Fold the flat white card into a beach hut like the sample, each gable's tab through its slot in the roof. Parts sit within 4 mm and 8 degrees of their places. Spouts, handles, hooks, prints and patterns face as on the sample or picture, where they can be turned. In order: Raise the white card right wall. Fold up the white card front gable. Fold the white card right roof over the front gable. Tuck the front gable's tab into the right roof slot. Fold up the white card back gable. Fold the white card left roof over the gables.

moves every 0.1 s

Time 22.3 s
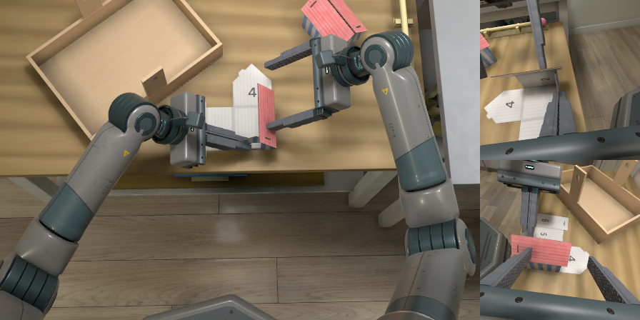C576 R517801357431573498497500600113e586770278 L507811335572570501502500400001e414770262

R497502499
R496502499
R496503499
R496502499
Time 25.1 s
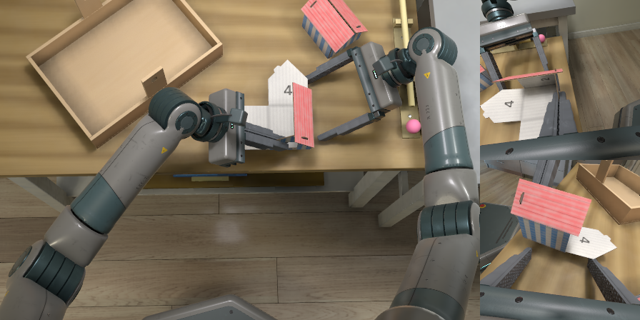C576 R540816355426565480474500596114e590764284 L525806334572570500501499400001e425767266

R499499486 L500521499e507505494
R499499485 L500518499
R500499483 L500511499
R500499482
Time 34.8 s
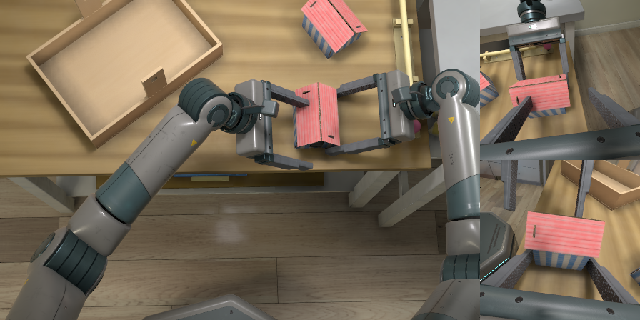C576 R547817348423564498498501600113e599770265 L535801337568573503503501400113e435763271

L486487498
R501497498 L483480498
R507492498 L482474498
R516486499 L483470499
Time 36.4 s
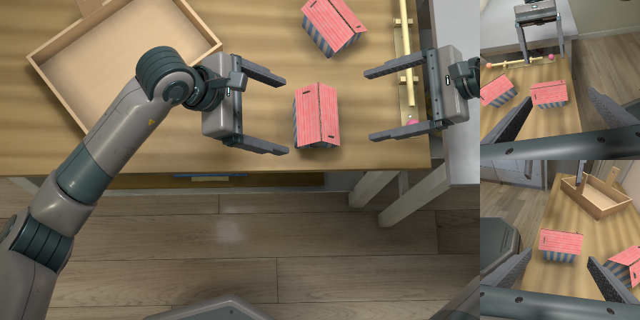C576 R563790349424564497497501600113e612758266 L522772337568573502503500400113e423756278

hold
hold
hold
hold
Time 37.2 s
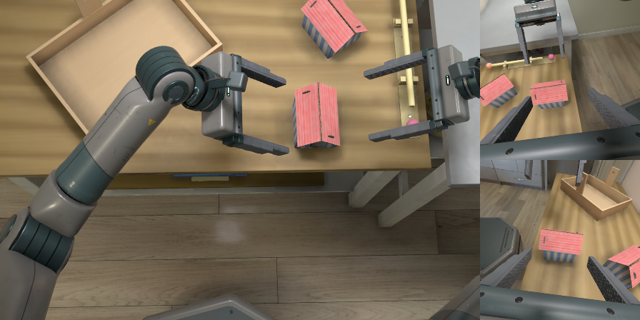C576 R563790349423564497497501600113e612758266 L522772337568573502503500400113e423756278

done
